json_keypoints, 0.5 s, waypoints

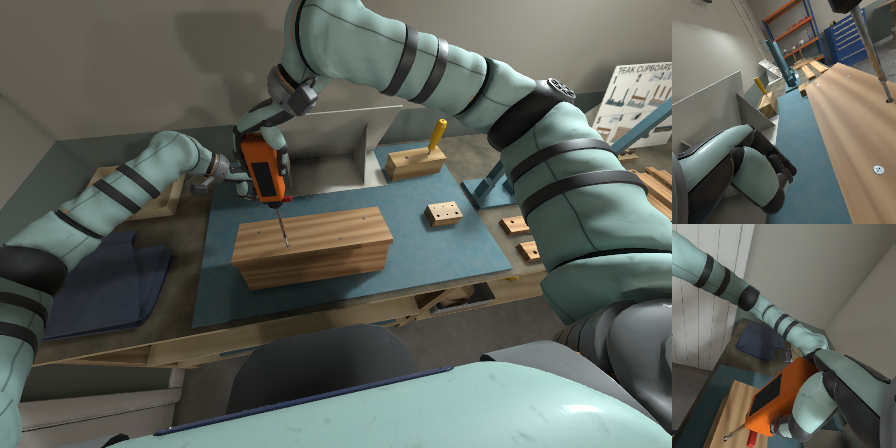R 394 54 337, -29 10 -95, 41 91 -3, 34, tips 0 14 102, 17 58 105, 7 61 107. L 504 101 143, -23 -19 -95, -38 92 -9, 0, tips 18 -37 68, 14 -40 104, 5 -36 63. Base. Head -10 52. Camera 104 -12 595, 55 -11 -83, -17 -98 1
{"right": {"points": [428.8, 41.7, 451.7, 383.1, 29.6, 338.2, 405.1, 78.4, 336.8], "thumb": [-0.2, 13.7, 102.2], "index": [17.0, 58.3, 105.1], "middle": [6.6, 61.4, 106.9]}, "left": {"points": [531.6, 124.3, 257.3, 499.7, 110.5, 142.0, 507.4, 92.1, 143.8], "thumb": [17.7, -37.0, 67.6], "index": [14.5, -39.8, 104.5], "middle": [5.1, -36.4, 62.7]}, "base": [0.0, 0.0, 0.000], "head": [-0.176, 0.908]}

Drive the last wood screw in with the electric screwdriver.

{"right": {"points": [426.4, 42.0, 442.2, 383.7, 36.6, 328.5, 399.7, 72.0, 327.4], "thumb": [11.2, 59.6, 83.4], "index": [17.0, 28.6, 90.6], "middle": [4.4, 36.2, 96.6]}, "left": {"points": [531.5, 124.4, 257.3, 499.6, 110.7, 142.0, 507.3, 92.3, 143.9], "thumb": [18.1, -37.4, 67.8], "index": [14.3, -39.8, 104.8], "middle": [5.1, -36.1, 62.9]}, "head": [-0.173, 0.907]}
